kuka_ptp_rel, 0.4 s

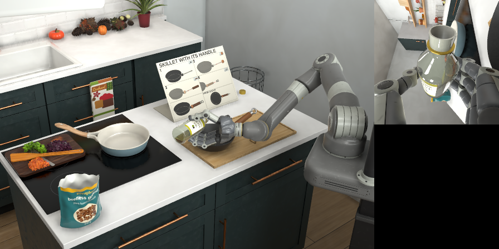R joints 71 79 56 131 -31 -59 150, 669 5 1058, 94 34 0, 0 -1 -100, 64, tips 0 -44 176, 30 39 178, 0 43 178, -30 43 178. Torso joints 844. Base. Camera -103 1642 2099, 38 -78 -49, -90 -44 0

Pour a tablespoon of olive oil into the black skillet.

PTP_REL {A1 2.58, A2 6.03, A3 1.07, A4 -1.37, A5 -5.79, A6 2.34, A7 2.22}
GRIP(49.2)
SET_torso({t1 0.9})
